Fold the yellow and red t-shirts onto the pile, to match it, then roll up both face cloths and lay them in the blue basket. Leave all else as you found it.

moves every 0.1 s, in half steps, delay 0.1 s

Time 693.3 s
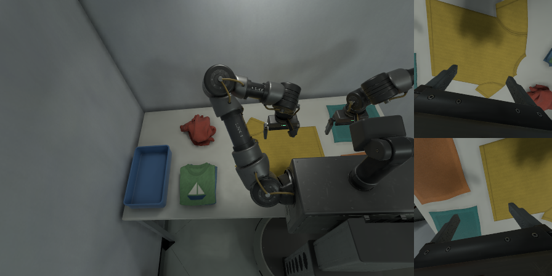C556 R618725392500600500400500501110e678641396 L551720389500600500400500501110e492630386

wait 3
Re499498504 Le501496506
R500502500e498496509 Le504494509
Re496494511 L500502500e505492513
Re496494511 Le505492515
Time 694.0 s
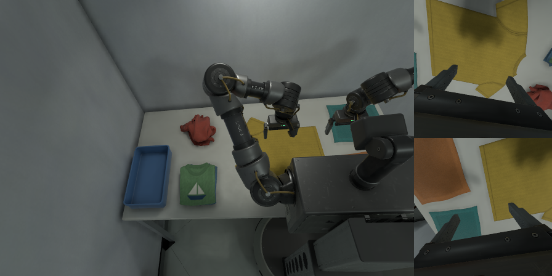C556 R618725392500600500400500501110e678640396 L551720389500600500400500501110e492629387

Re494492511 Le508490517
Re495492513 Le508488519
Re493490516 Le508488521
Re493492516 Le509488523
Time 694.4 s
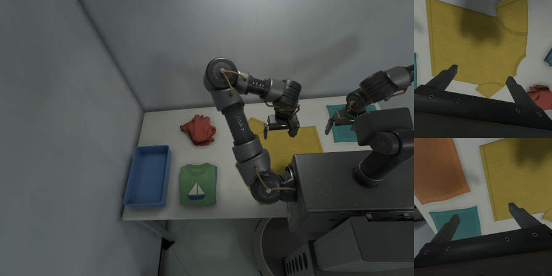C556 R618725392500600500400500501110e677639399 L551720389500600500400500501110e494627390

Re491490516 Le511488524
Re491490516 Le511488524
Re491490516 Le511490524
Re493492516 Le511490524
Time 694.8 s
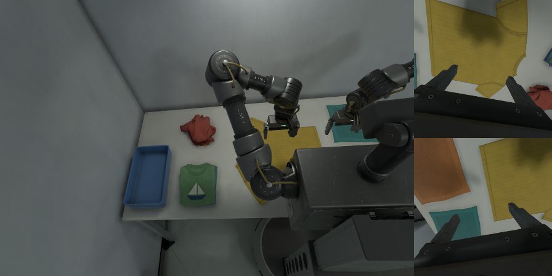C556 R618725392500600500400500501110e675637402 L551720389500600500400500501110e496625395

Re493492516 Le511490524
Re491492516 Le513490524
Re491492514 Le513492524
Re493492514 Le511494522
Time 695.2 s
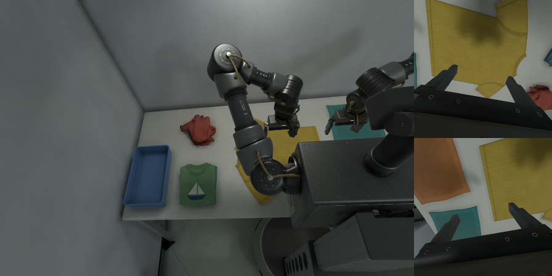C556 R618725392500600500400500501110e674635405 L551720389500600500400500501110e498623400

Re492494512 Le510494520
Re494494511 Le510494518
Re494494509 Le510494518
Re494494509 Le510496516
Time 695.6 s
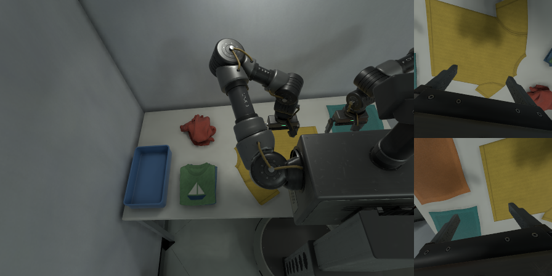C556 R618725392500600500400500501110e672634407 L551721389500600500400500501110e500622404

Re493494508 Le509496514
Re495494507 Le507498513
Re497496505 L500498498e506498511
R500498498e497496505 Le504496509
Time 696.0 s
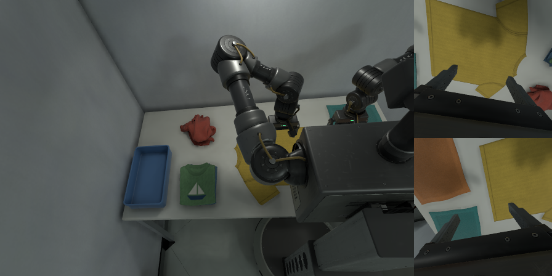C556 R618725392500600500400500501110e671633409 L551721389500600500400500501110e502621407

hold
Re498496502 Le503498504
R500498500e500496500 L500498500e503498504
hold
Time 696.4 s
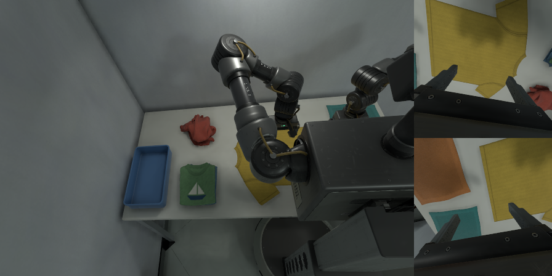C556 R618725391500600500400500501110e671632410 L551721389500600500400500501110e502621408

Re500498500 Le500498502
hold
hold
hold
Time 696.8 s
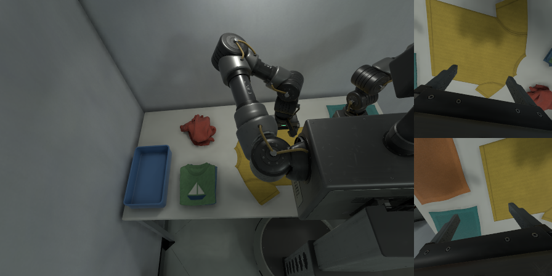C556 R618725392500600500400500501110e671632410 L551720389500600500400500501110e503620409

hold
R496510511500514500494e494494501 L494512520500486500494
R493522524500530500487e490492502 L486524540500472500487
R491528533500538498500 L480534551498462500500
R489528533498538498494 L479534554498462500481
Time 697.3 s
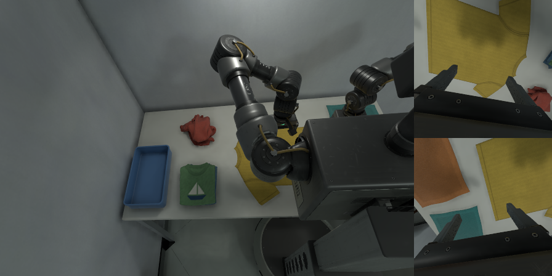C556 R618727393500600500401500510097e669631410 L550722392500600500400500492110e500622409

R490528531498538498500 L482534553498462502500
R492528530500538500494 L484532550500462502494
R492528528500538500500 L486532548500462502500
R492528528500538500494 L482532551500462500493
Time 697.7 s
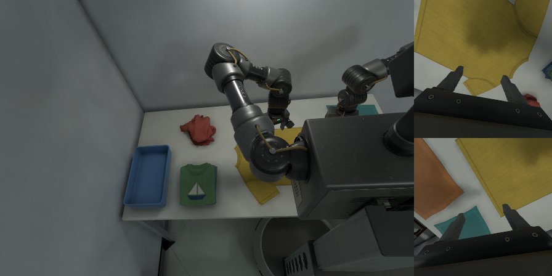C556 R616733400501600499407501536085e668635410 L547729403499600498406499467085e496628408

R490528531500538498500 L481532553500462500500
R488530531500538498493 L481532553500462500494
R488528531500538500500 L482532551500462502500
R490528529500538500494 L482532551500462502494
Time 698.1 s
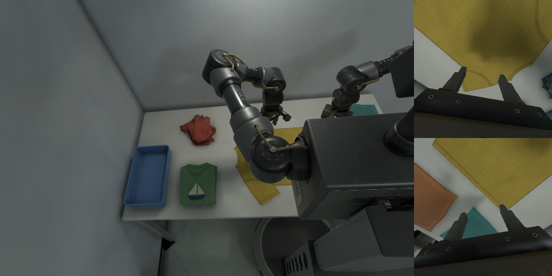C556 R614738405501600498417502556072e666640410 L543735412499600498416498446072e493633407

R492528530500536500500 L484532550500462502500
R492530528500536498493 L484532550500462500493
R490528531500538498500 L482534551500462500500
R490528529500538500494 L482532551500462500494
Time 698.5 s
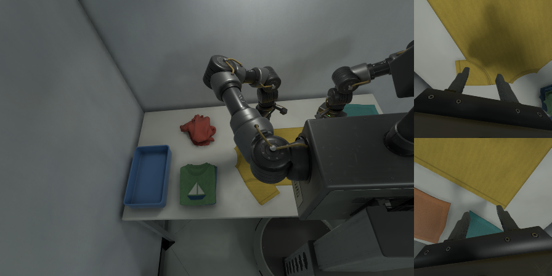C556 R612744412501600497437503577059e664646410 L540742423499600497435497424059e493639407

R490528531500538500500 L482532551498462502500
R492530530500538500494 L484532552500462502494
R490528531500538498500 L484532550500464502500
R490528531500538498494 L482532551500464500493
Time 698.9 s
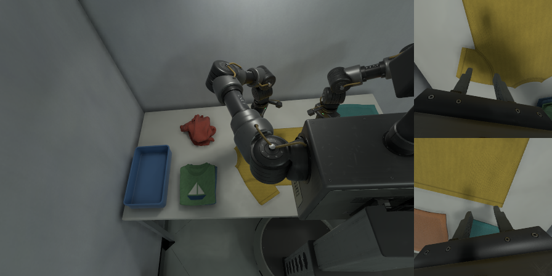C556 R610750418501600496459504591047e661651410 L536749433499600496458496410047e495645408

R488528529500538500500 L482532551500462500500
R490528529500538500493 L482532551500462502494
R492530528500538500500 L482534551500462502500
R492526528500534500500 L486530548500466502500
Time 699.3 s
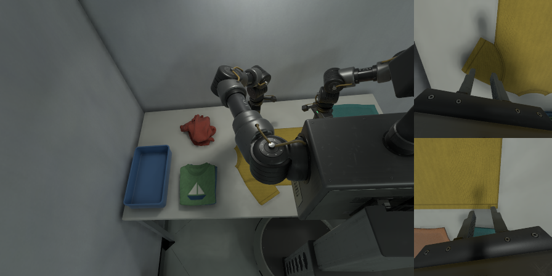C556 R608756424500600495485505599034e657657409 L532756443500600495482495402034e499651408

R494518518500522500500 L490520531500476500500
R498506509 L497508513500490500500
hold
hold
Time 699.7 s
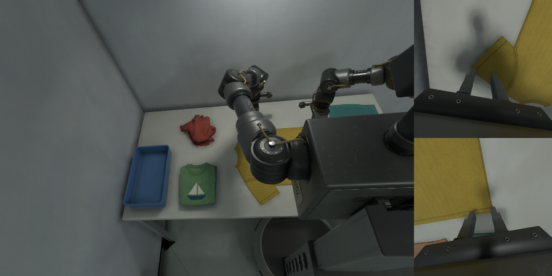C556 R607760428500600495501505600034e654660408 L530760450500600495499495400034e505656409

hold
hold
R498514502 L501512504
R495528503 L499526506
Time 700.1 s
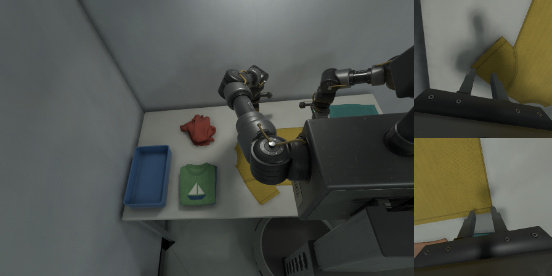C556 R607760428500600495501505600034e655660408 L530760450500600495499495400034e505656409

R494536501 L501534506
R495534503 L500532508
R498522502 L501520506
hold
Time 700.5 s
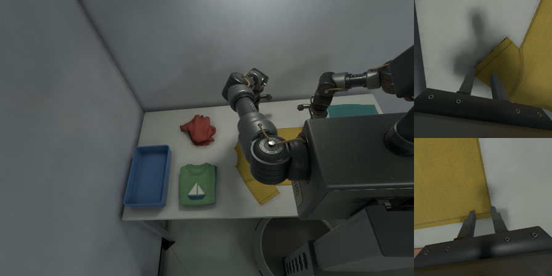C556 R606766428500600495501505600034e652664407 L530765451500600495499495400034e509661409

L500500500
hold
hold
R500502500 L500502500
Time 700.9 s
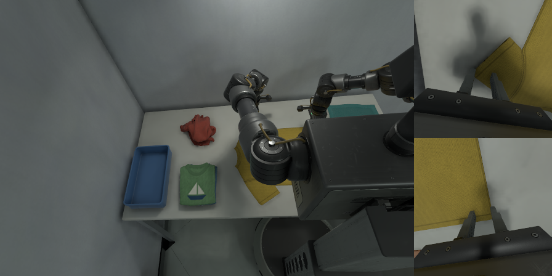C556 R606767428500600495501505600034e651665407 L530767451500600495499495400034e510662408

R500504500 L500506500
R500508500 L500508500
R498508500 L500508500
R500508500 L500508500
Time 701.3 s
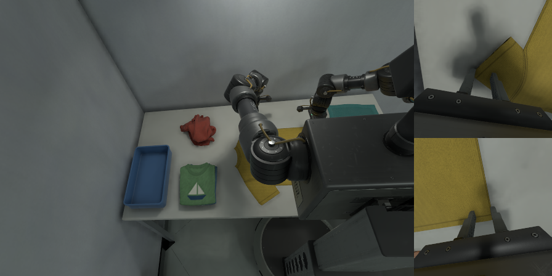C556 R606768428500600495501505600034e651665407 L530768452500600495499495400034e510662408

R500508500 L500508498
R500508498 L500508498
R500508498 L500508498
R500500500 L500500500
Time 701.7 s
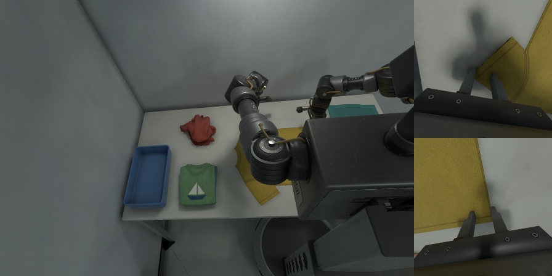C556 R606769428500600495501505600034e650667407 L530769452500600495499495400034e511664408

hold
L500500500
hold
hold
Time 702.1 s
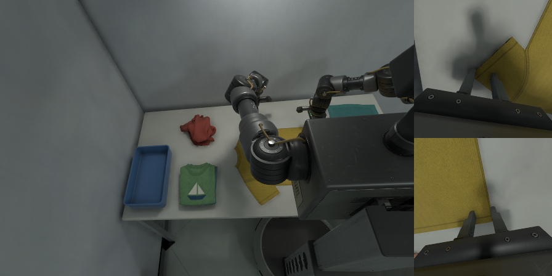C556 R606769429500600495501505600034e650666407 L530769452500600495499495400034e511663408

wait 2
R500502498 L500502500
R500504498 L500504500
L500506498
R502506500
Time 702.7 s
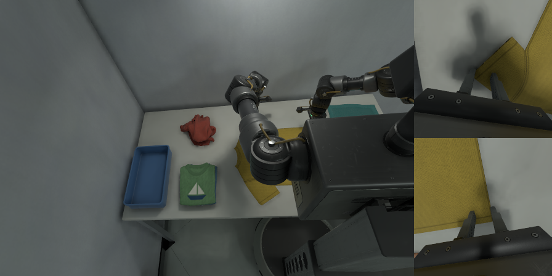C556 R606769428500600495501505600034e650667407 L530769452500600495499495400034e511664408

hold
R500506500500500498496 L500506500498500500496
R502506498 L500506498
R501506496498500500492 L501506496500500500492
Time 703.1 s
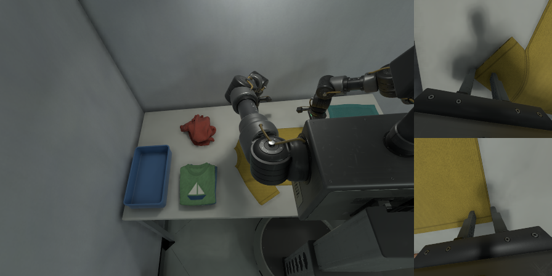C556 R606769428500600495501505600034e650667407 L530769452500600495499495400034e511664408

R501506496 L499506494
R501506494498500500496 L498506492498500500495
L500506492
R501506494500500500495 L500506492498500500496
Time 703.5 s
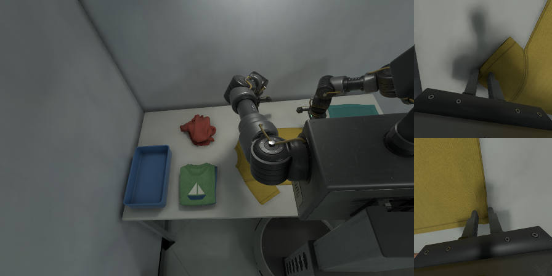C556 R606769428500600495501505600022e650667407 L530769451500600496499496400021e510664408

R501506494 L500506492
R501506494500500498496 L500506492498500500496
R501506494
R501506494498500500496 L499506494498500500496
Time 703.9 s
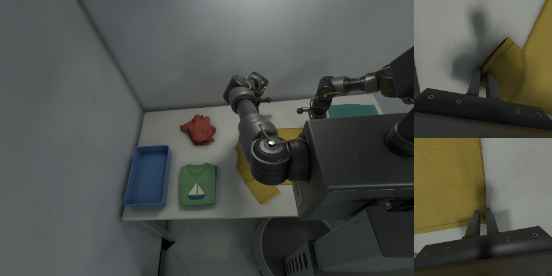C556 R606769427499600495501505600013e651667407 L530769450500600495499495400013e509663408

R501506494 L498506492
R501506494500500500497 L498506492500500500497
R501504494 L498506492
R501506496 L499506494500500500495
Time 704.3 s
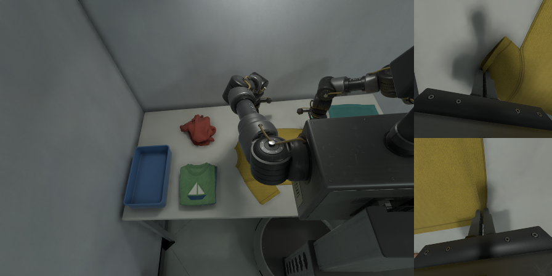C556 R606769426500600495501505600005e652667407 L530769449500600495499495400003e508663408

R501506496 L499506494
R501506494 L501506494
L499506494
hold
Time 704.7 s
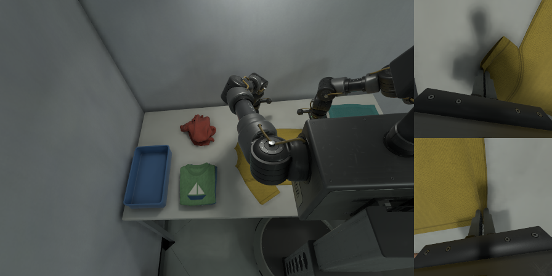C556 R606769425500600495501505600005e652667406 L530769448500600496499496400002e507663408

hold
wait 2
R502500498504500499500 L499494496502502500500
R502496498510500500500 L499482494504502499500
R502492498512500499500 L499470494508500500500
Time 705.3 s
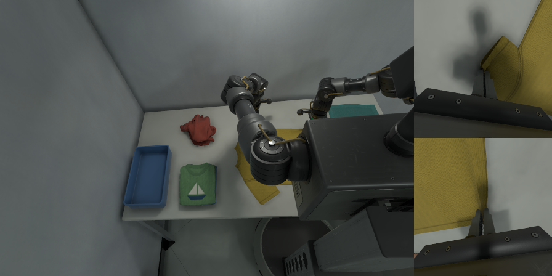C556 R606769425500600496501504600005e652667407 L530769448500600496499496400002e506662408

R500486498514500499500 L500462492508500500500
R499484496514500499500 L501458485508500500500
R501484494515500501500 L500458482508500498500
R502484489513500501500 L501458473510500498500
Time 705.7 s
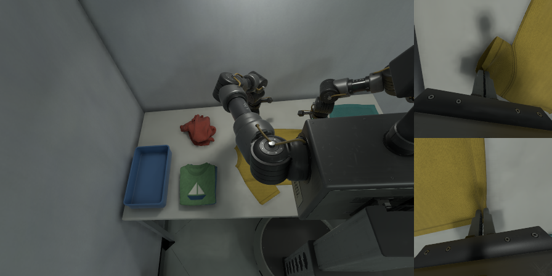C556 R606767424500600505501495600005e655666407 L530762446499600501498501400002e498657407

R499482488512500499500 L499458467508500500500
R499482486514500499500 L500456459508500500500
R501484484514500499500 L498458453508500500500
R502486479514500499500 L499462445508500500500
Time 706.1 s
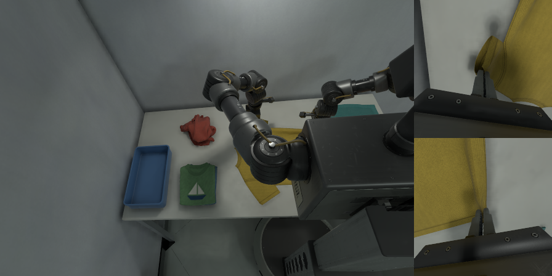C556 R606764422500599514501486599005e658664407 L530754440500600508498508400002e489651405

R499486478512500499500 L499464439508500500500
R499486476512500499500 L500470433508500498500
R501488473513500501500 L499474427508500498500
R500492471515500501500 L500480420508500500500
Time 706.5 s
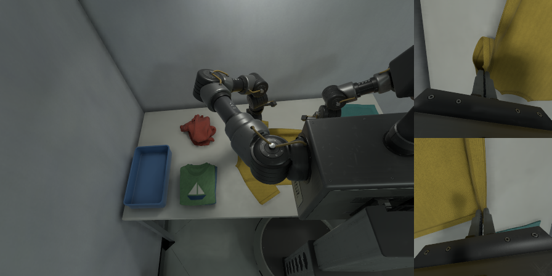C556 R606761418500597523501477597005e659663408 L530747428500599514498514401002e480647402

R500494471514500499500 L499486418508500500500
R500496469514500499500 L499496418508500500500
R500498471512500499500 L497502419508500500500
R500500471514500499500e469506498 L500510420508500500500e507518503
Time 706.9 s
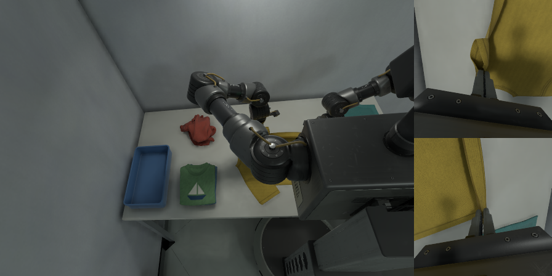C556 R606759412500595532501467595004e657664407 L530743412500598520499520402002e476647399

R501502473514500499500e461502500 L500514424508500500500e515522505
R501504473514500499500e454502497 L499520429508500500500e522532508
R499506476512502499500e454504495 L498526433508500500500e526544509
R499508478514500499500e450506494 L499532439508500500500e535550509
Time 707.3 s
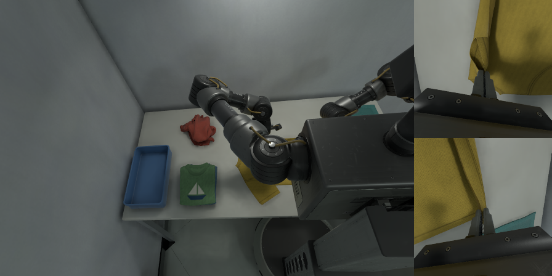C556 R606759407500592540501460592004e650665407 L530745399500597525499525403002e478651400

R500510482514500499500e447508493 L499534447508500500500e539550508
R501510485514500499500e447510491 L501536455508500500500
R501510487514500499500e447510491 L500536463508500500500
R501510487514500499500e446514487 L500536471508500500500
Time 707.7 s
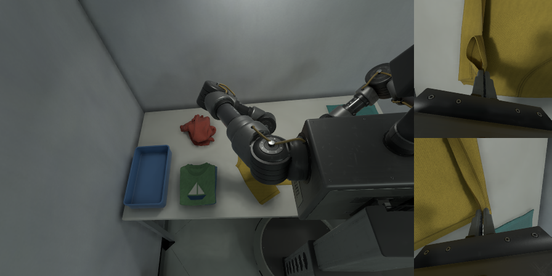C556 R606761403501587549501451587004e640667406 L529752386500595531499531405002e485661401

R500510490514500499500e446514485 L499536478510500500500
R499510494514500499500e439508482 L499536484510500500500
R499510496514500499500e435504481 L499534488510500500500
R500510498512500499500e432498478 L499530494508500500500
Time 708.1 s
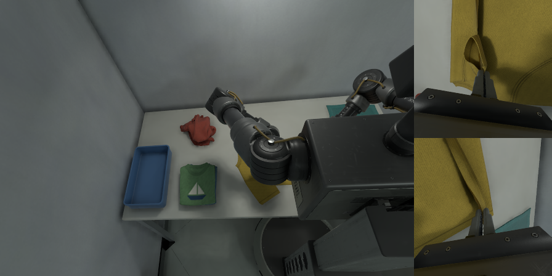C556 R606763401500583556501444583004e630669402 L530759382501593536499536407002e491671400

R500508500512500499500e436498479 L499526496508500500500
Re460498484 L500516498
hold
R500500502 L500500500
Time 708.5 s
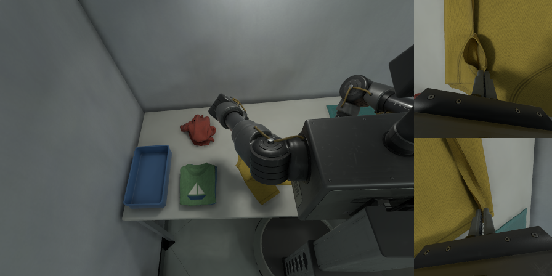C556 R606765401500577563501437577004e618669398 L529765380500591541499541409002e494677399

hold
hold
hold
R502498498498500500500 L500500500500500500510
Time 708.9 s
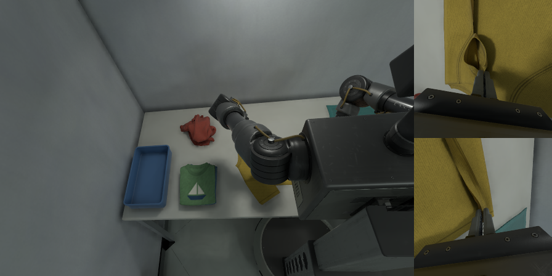C556 R606765401501577563501437577004e618669398 L529765380500591541499541409002e494677398

R501496496496500501510 L500498500498500500513
R501496496494502499500 L500498498496500499500
R502498498492502500518 L502498498496500499507
R500498498492500500500 L499498496496500499500
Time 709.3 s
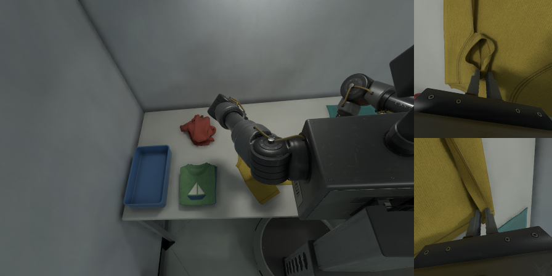C556 R606764400501579562501438579014e619668399 L530765380500591540499540409015e491676398

R500498498492500502500e530494514 L501498494494500499500
R501498496490500500500e534492517 L502498491490500500500
R502500491486500501500 L504498489486500501500
R499500488484500499500e541488518 L505498487485500499500
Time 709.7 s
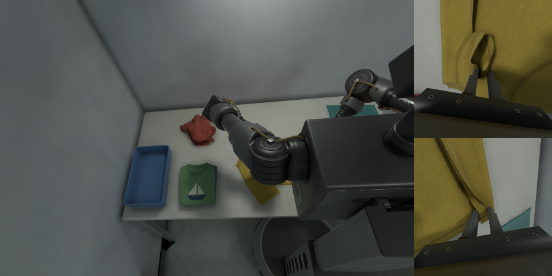C556 R606764400501582557501443582022e624666402 L529764379500593536499536407022e487675397

R501500484482500500503e544492515 L506500482484500499503
R500498480482500500500e540492514 L508500478484500499500
R499498478482500502500e531490510 L512498477484500501500
R501500477484500501500 L511498475484500501500
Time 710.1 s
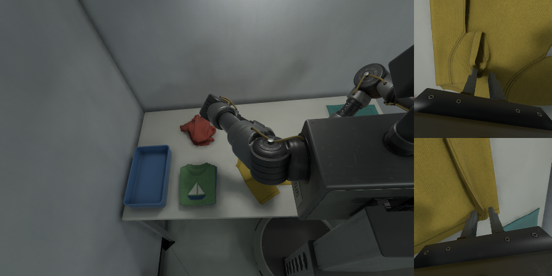C556 R606764397501588547501453588025e632664405 L530764376501597526499526403025e485673397

R501500475482500502500 L509498476484500501500
R500498471482500500500 L505500474484500499500
R498496470482500500503 L503498475484500499503
R497494468484500499500 L501496473485500499500
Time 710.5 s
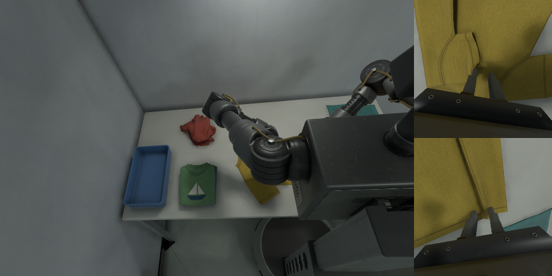C556 R606764392501593536502464593025e636662406 L532764371500599515499515401025e487672398

R499490467484500501504 L499492474488500501500
R500486463486500501500 L498488472488500501500
R502482459486500501500 L496484470488500501504
R498478453484500499500 L493478469488500501500
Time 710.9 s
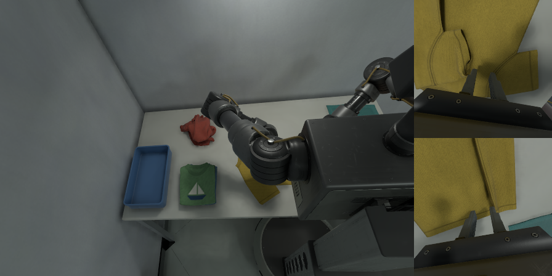C556 R606762386500597526502474597030e639661407 L532763366500600506499506400028e486671398

R500474453484500499504 L491476467488500501500
R499472449484500499500 L491474465488500501500
R499472449486500501500 L489476468490500500500
R499482465 L493482477
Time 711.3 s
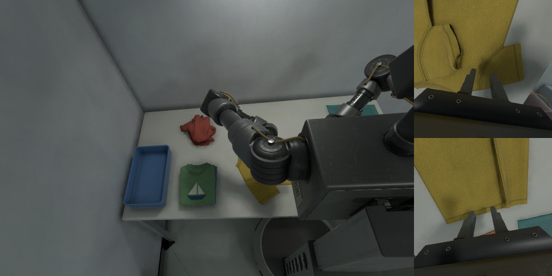C556 R606757376500599515502485599034e638658408 L531758360500600498499498400032e486669399

L498492490496500501503
hold
hold
R502500500
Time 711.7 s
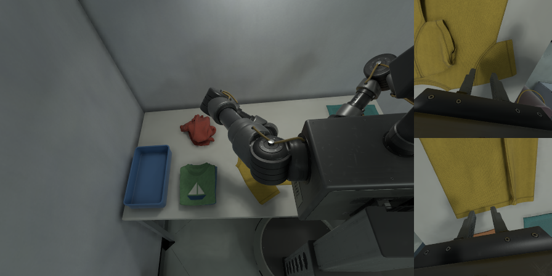C556 R605755372500599512502488599034e637657408 L530756357500600495499495400035e486668399

hold
L500500498
hold
hold
